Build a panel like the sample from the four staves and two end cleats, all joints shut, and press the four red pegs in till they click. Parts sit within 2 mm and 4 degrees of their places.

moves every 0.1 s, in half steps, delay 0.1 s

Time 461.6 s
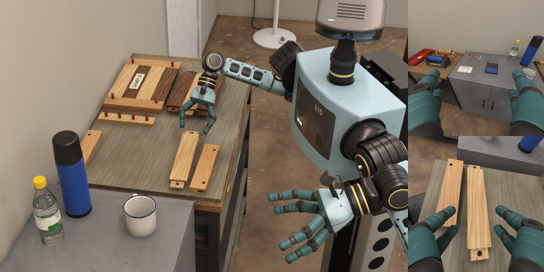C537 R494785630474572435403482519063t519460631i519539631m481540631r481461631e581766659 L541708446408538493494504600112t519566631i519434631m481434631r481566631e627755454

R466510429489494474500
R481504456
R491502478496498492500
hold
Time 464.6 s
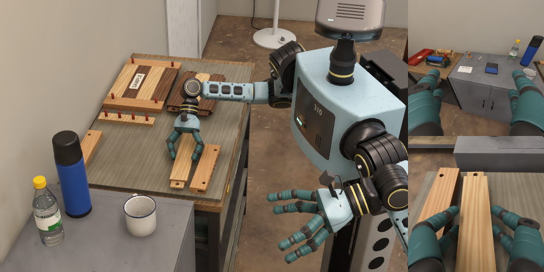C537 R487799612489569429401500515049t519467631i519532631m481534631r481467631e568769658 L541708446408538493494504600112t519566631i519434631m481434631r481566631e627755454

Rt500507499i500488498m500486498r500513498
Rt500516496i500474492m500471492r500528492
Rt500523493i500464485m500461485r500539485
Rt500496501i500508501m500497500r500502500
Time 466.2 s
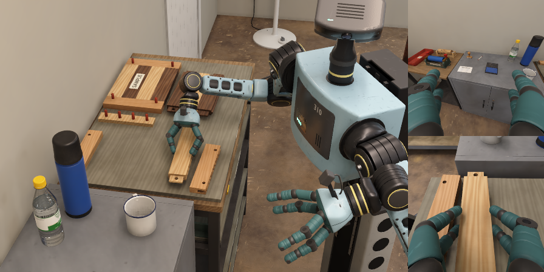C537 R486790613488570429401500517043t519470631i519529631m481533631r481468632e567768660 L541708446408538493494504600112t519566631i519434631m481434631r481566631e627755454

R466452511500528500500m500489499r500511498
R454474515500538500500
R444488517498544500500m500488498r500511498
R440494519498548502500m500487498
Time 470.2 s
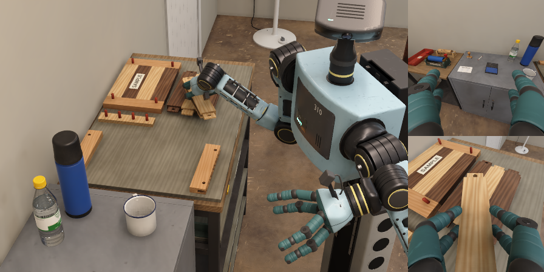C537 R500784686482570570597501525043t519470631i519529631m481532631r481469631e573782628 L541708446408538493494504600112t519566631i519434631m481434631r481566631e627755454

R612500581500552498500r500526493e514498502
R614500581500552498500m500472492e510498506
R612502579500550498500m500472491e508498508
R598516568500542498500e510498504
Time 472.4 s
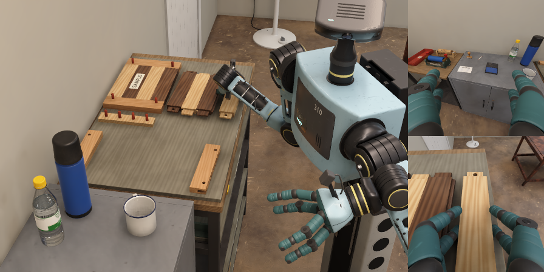C537 R531799708517569570597500477043t519470631i519529631m481531631r481469631e579782624 L541708446408538493494504600112t519566631i519434631m481434631r481566631e627755454

Rm500466488
Rt500493500i500507500m500472491r500526492
Rt500490501i500510500m500476493r500522494
Rt500491500m500477493r500521494
Rm500479494r500519495
Rm500480494r500518495
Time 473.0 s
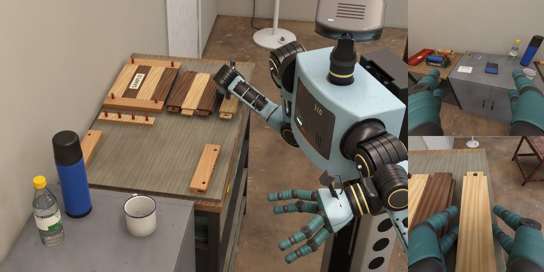C537 R531799708517569570597500477060t519461631i519538631m481531631r481468631e579782624 L541708446408538493494504600112t519566631i519434631m481434631r481566631e627755454

Rm500482495r500517496
Rm500483495r500515496
Rm500485496r500514497
Rm500486496r500513497
Rm500487497r500512497
Rm500489497r500510498
Rm500490498r500509498
Rm500492498r500508499
Rm500493499r500507499
Rm500494499r500506499
Rm500496499r500504499
Rm500497500r500503500
Rm500498500r500502500
Rm500499500r500501500
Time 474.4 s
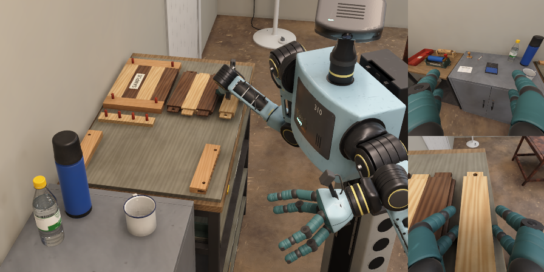C537 R531799708517569570597500477063t519460631i519539631m481533631r481467631e579782624 L541708446408538493494504600112t519566631i519434631m481434631r481566631e627755454

Rm500501500r500499500
Rr500499500
Rm500502500r500498500
Rm500504500r500497500
Rm500505500
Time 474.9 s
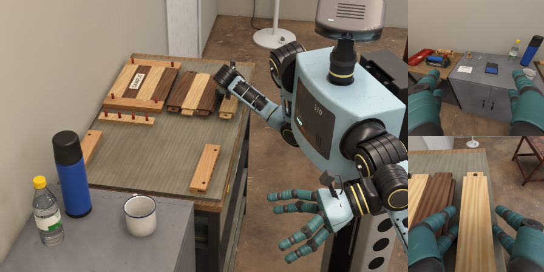C537 R531799708517569570597500477063t519460631i519539631m481534631r481465631e579782624 L541708446408538493494504600112t519566631i519434631m481434631r481566631e627755454

Rr500497500
Rr500497500
hold
hold
R502498500502500508500
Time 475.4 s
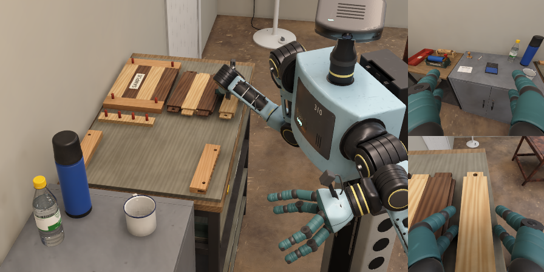C537 R531799708516569570597500477063t519460631i519539631m481539631r481462631e579782624 L541708446408538493494504600112t519566631i519434631m481434631r481566631e627755454

R504496500504500516500
R508492500507500528500e529496473
R512488498509500538500e537492463
R514486498509500542500e541490457
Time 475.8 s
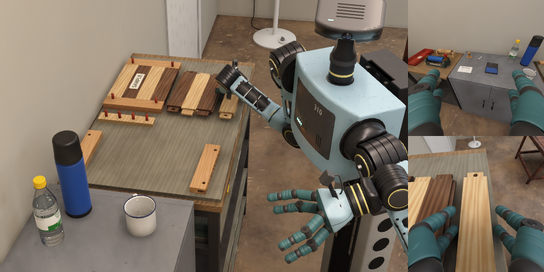C537 R531798708511569571597507477063t519460631i519539631m481539631r481461631e581781622 L541708446408538493494504600112t519566631i519434631m481434631r481566631e627755454

R510486498509500542500
R496490502507500534500
R480494506507500524500
R466496509
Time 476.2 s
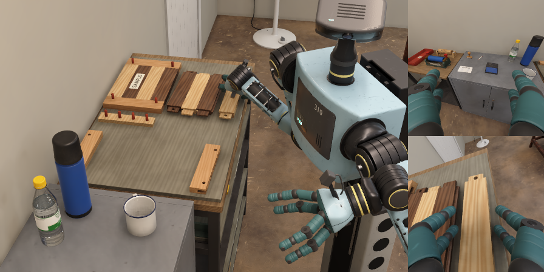C537 R532796708496566575593530478063t519460631i519539631m481539631r481461631e586780615 L541708446408538493493504600112t519566631i519434631m481434631r481566631e627755454

R458500511502500506500
R456500511m500500501
R462500509
R474500507
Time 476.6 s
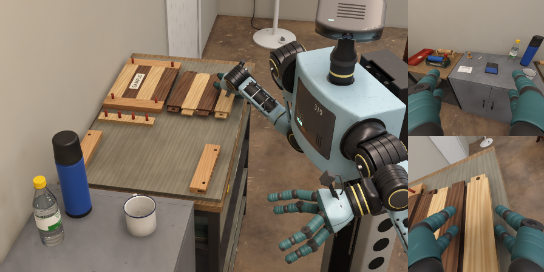C537 R526796709492565576591536479063t519460631i519539631m481540631r481461631e582781616 L541708446408538493494504600112t519566631i519434631m481434631r481566631e627755454

Re494502510
R494500502m500497500
Rm500496500
Rm500495500
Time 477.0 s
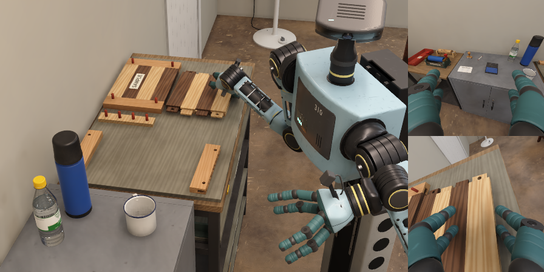C537 R523795710492565576591536479063t519460631i519539631m481542631r481461631e580782618 L541708446408538493494504600112t519566631i519434631m481434631r481566631e627755454

hold
Rm500494500
hold
R504494500m500494500
R510480498
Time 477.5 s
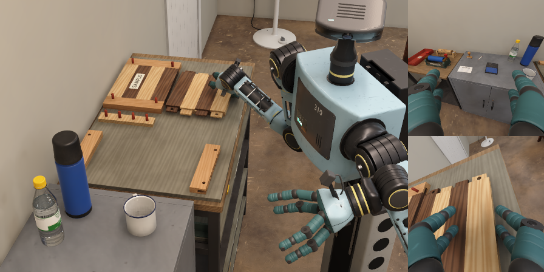C537 R523795710492565576591536479063t519460631i519539631m481541631r481461631e580782618 L541708446408538493494504600112t519566631i519434631m481434631r481566631e627755454

R514462498
R512444500m500495499
R508440500m500498499e497500522
R506446500m500502500
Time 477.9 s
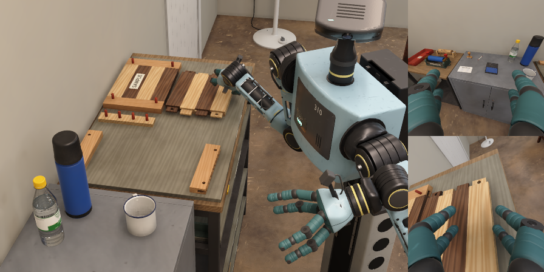C537 R525789709492565576591536479063t519460631i519539631m481536631r481461631e580782620 L541708446408538493493504600112t519566631i519434631m481434631r481566631e627755453

R504462500m500504500
R502478502
hold
hold
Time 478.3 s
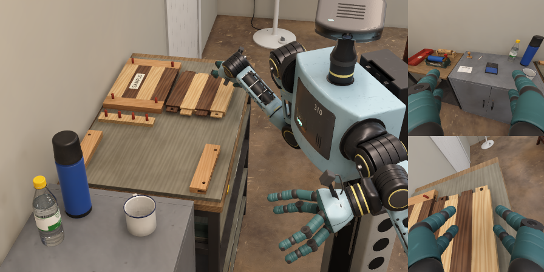C537 R525783709492565576591536479063t519460631i519539631m481539631r481461631e580782622 L541708446408538493494504600112t519566631i519434631m481434631r481566631e627755454

hold
hold
B499496505
B498486518
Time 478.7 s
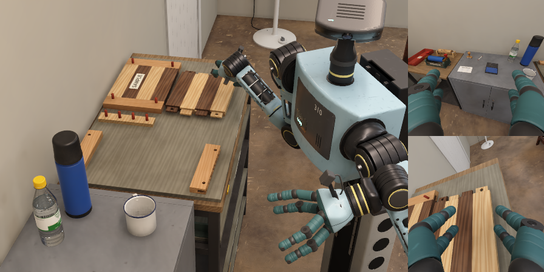C537 R525783709492565576591536479063t519460631i519539631m481539631r481461631e579782622 L541708446408538493493504600112t519566631i519434631m481434631r481566631e627755454

B497472536
B496460551
B495454560
B495454560
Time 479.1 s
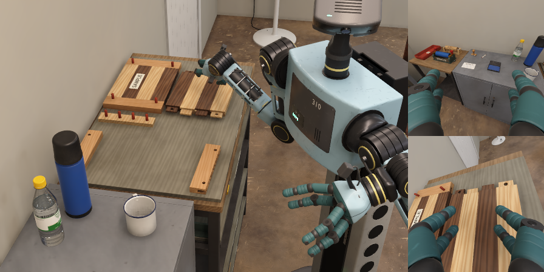C537 R505782712483565574593536490063t519460631i519539631m481539631r481461631e571782630 L553708452409538482482503598112t519566631i519434631m481434631r481566631e635754467

B496459553
B497470539
B499484521
hold
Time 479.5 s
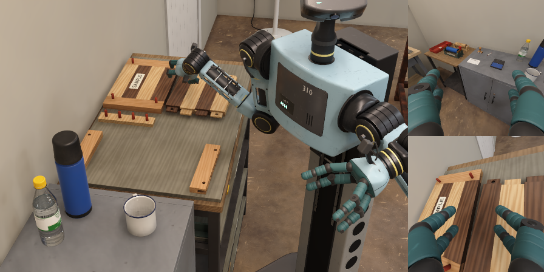C537 R481783714473565571593536503063t519460631i519539631m481539631r481461631e557782642 L565708464413538469468504595112t519566631i519434631m481434631r481566631e646755491

hold
hold
hold
hold
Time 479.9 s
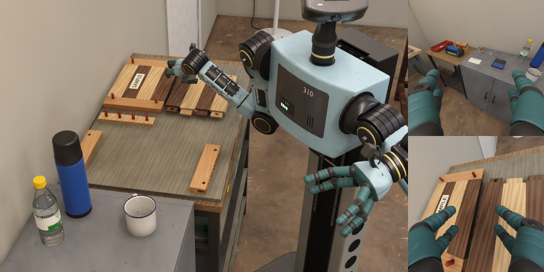C537 R481782712473564571593536503063t519460631i519539631m481539631r481461631e556782642 L566708461413538469468503595112t519566631i519434631m481434631r481566631e646755492

R498502504
hold
hold
hold
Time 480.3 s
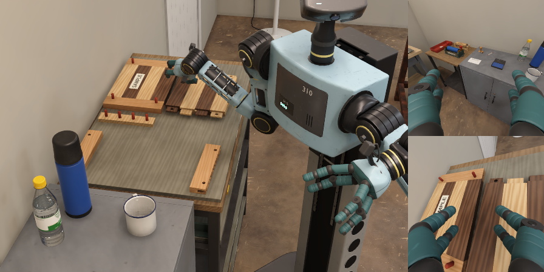C537 R481783712473565571593536503063t519460631i519539631m481539631r481461631e556782642 L565708462413538469468504595112t519566631i519434631m481434631r481566631e646755492

hold
hold
R492502494500492500500t500493500i500507500m500507500r500493500
R484500484500484498500t500482500i500519500m500519500r500481500
R471500471498472498500t500477501i500526500m500526500r500474500
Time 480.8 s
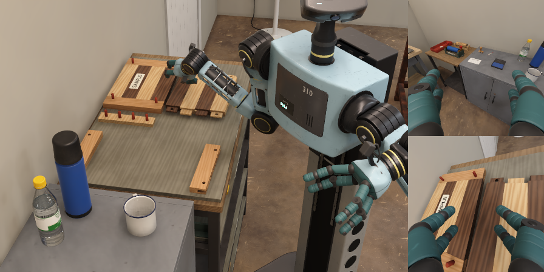C537 R480783711470565570593536507075t519454631i519545631m481545631r481455631e557782642 L565708462413538469468504595112t519566631i519434631m481434631r481566631e646755492

R463502461498464496500
R455502455498456496500t500489499e516494518
R451502451498452494500r500495500e515492524
R449502449498450496500e513492528
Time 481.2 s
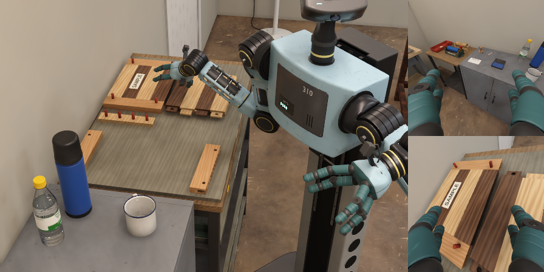C537 R474783705459566563591534524112t519435631i519565631m481565631r481435631e558781643 L565708462413538469468504595112t519566631i519434631m481434631r481566631e646755492

R449502447498450496500t500499500e509492528
R449502447498450496500e505492530
R449502447498450494500e499492532
R449502449500450494500e495490536
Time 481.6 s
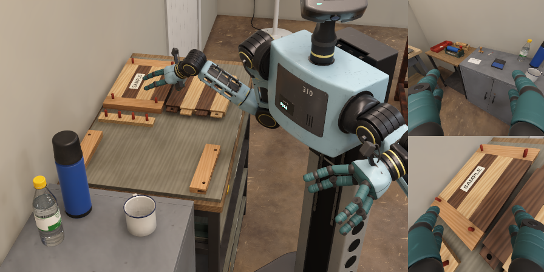C537 R465783696445568549582531548112t519434631i519566631m481566631r481434631e560780648 L565708462413538469468504595112t519566631i519434631m481434631r481566631e646755492

R449502449500450494500e493490538
R449502449500450496500e489490538
R451502449500450496500e485490540
R453502449500450496500e481490540
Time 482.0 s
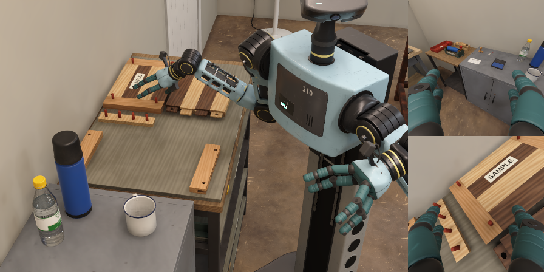C537 R456783687436570533567528569112t519434631i519566631m481566631r481434631e558779653 L565708462413538469468504595112t519566631i519434631m481434631r481566631e646755492

R453502447500450496500e477488541
R453502449500450496500
R455502449502450496500
R455502449502450496500
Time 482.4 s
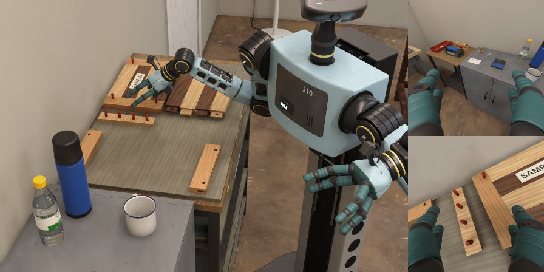C537 R447784677431572512543526586112t519434631i519566631m481566631r481434631e554776661 L565708462413538469468504595112t519566631i519434631m481434631r481566631e646755492

R457500449502450496500
R457500451502452496500
R459500451504452496500
R459500451504452496500
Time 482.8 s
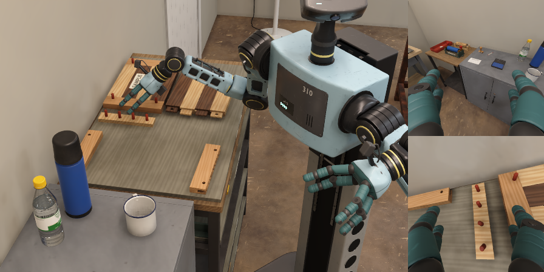C537 R440784668432573495518524595112t519434631i519566631m481566631r481434631e547774667 L565708462413538469468504595112t519566631i519434631m481434631r481566631e646755492

R461500451504450498500e455478535
R463502451502450498500
R465502453504450498500
R465500453504450498500
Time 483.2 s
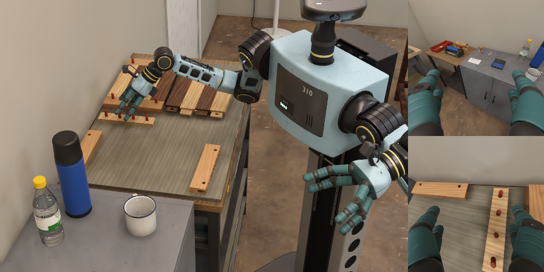C537 R434785661437575480495522597112t519434631i519566631m481566631r481434631e541771671 L565708462413538469468504595112t519566631i519434631m481434631r481566631e646755492

R467500453504452498500
R467500453504452498500
R469500455504452500500
R471500455504452500500
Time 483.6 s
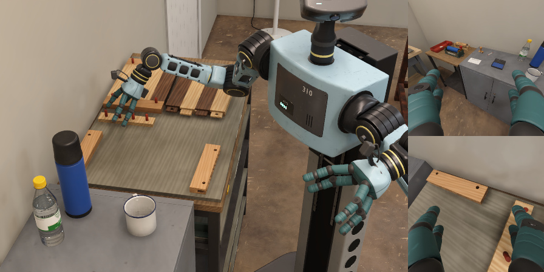C537 R428785653446576465468519593112t519434631i519566631m481566631r481434631e532768675 L565708462413538469468504595112t519566631i519434631m481434631r481566631e646755492

R473500455504452500500
R473500455506450500500
R473500457506450500500
R475500457506452502500
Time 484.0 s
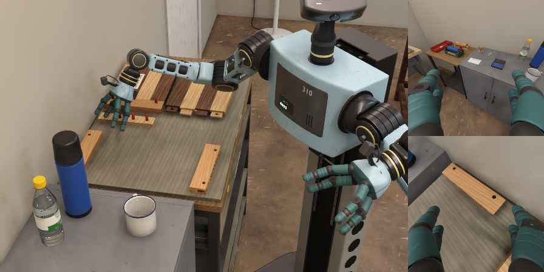C537 R423786644459578453441516579112t519434631i519566631m481566631r481434631e519762676 L565708462413538469468504595112t519566631i519434631m481434631r481566631e646755492

R477500459504452502500
R477500459504452502500
R477498459504452502500
R479498461504452502500
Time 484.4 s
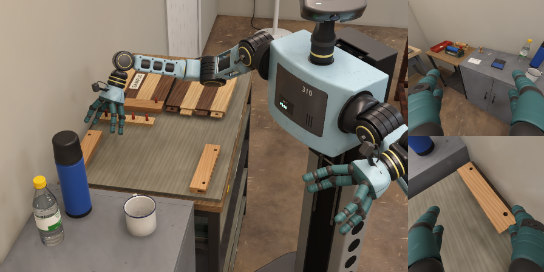C537 R419786636473579445421514560112t519434631i519566631m481566631r481434631e509757674 L565708462413538469468504595112t519566631i519434631m481434631r481566631e646755492

R479498461504452504500
R481500460504452504500
R481500460504452504500
R483500460504454504500
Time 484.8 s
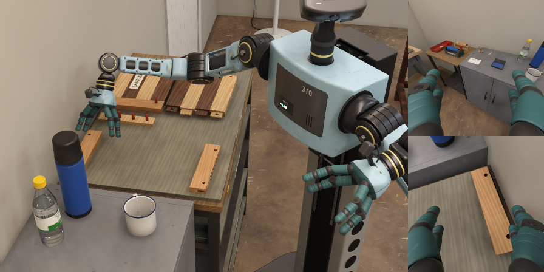C537 R416786629487580442408512536112t519434631i519566631m481566631r481434631e498752669 L565708462413538469468504595112t519566631i519434631m481434631r481566631e646755492

R483500464504456504500
R487498470504464504500
R491498478502472504500
R496498486502484502500
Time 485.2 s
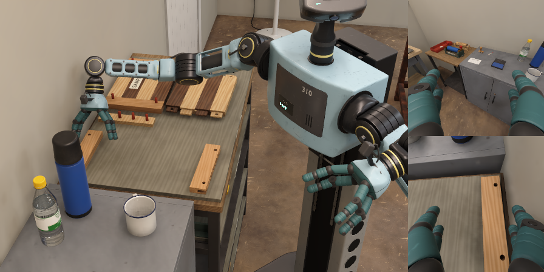C537 R413787624499581442402510515112t519434631i519566631m481566631r481434631e490747661 L565708462413538469468504595112t519566631i519434631m481434631r481566631e646755492

hold
hold
hold
hold
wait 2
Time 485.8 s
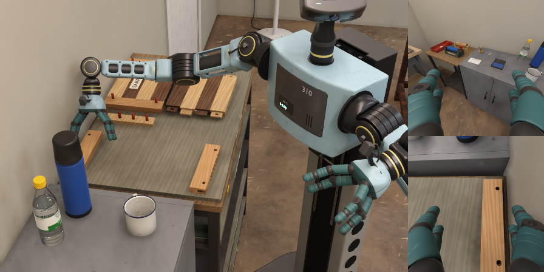C537 R413787623501582442401509512112t519434631i519566631m481566631r481434631e489746659 L565708462413538469468504595112t519566631i519434631m481434631r481566631e646755492

R504498500
hold
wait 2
R502516492500498500500
R502534484
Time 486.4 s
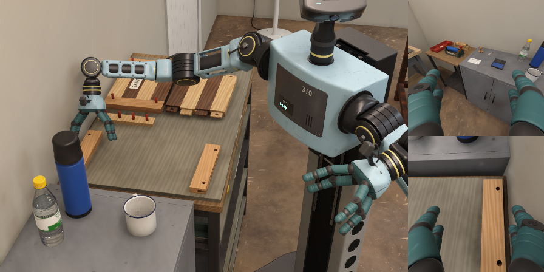C537 R413787623501582442401509512112t519434631i519566631m481566631r481434631e489747660 L565708462413538469468504595112t519566631i519434631m481434631r481566631e646755492

R502544482
R504542486
R512530492
R524518493
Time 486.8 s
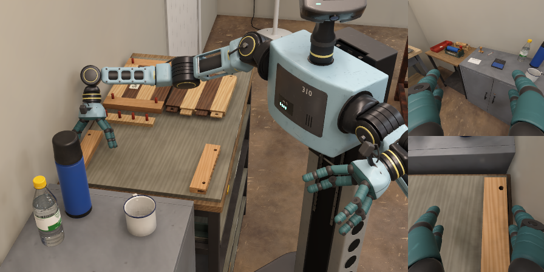C537 R413793620501582442401509511112t519434631i519566631m481566631r481434631e489748657 L565708462413538469468504595112t519566631i519434631m481434631r481566631e646755492

R532508495
R538504495
R530504495m500494503
R518502498m500493504
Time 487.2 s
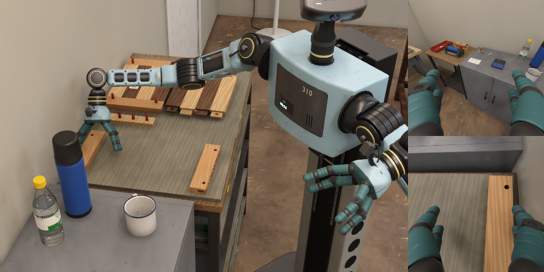C537 R418795619500582443401508511112t519434631i519566631m481571628r481434631e493751660 L565708462413538469468504595112t519566631i519434631m481434631r481566631e646755492

R508502500498500498500m500491504
Rm500489505
Rm500488505
Rm500487505
